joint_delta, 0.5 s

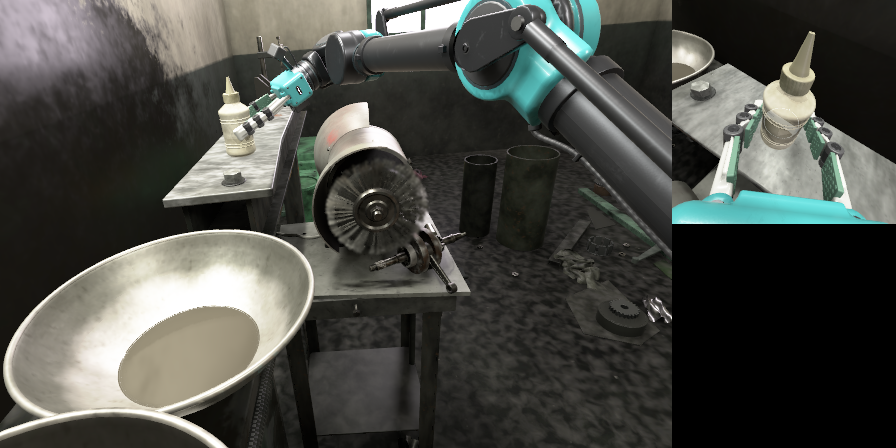R joints 67 59 95 64 93 -92, 760 -741 1025, 80 41 -44, 46 -89 0, 59. Camera 559 63 1206, 2 -89 -46, -100 1 -7

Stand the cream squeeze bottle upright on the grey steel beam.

R500502501500500500498
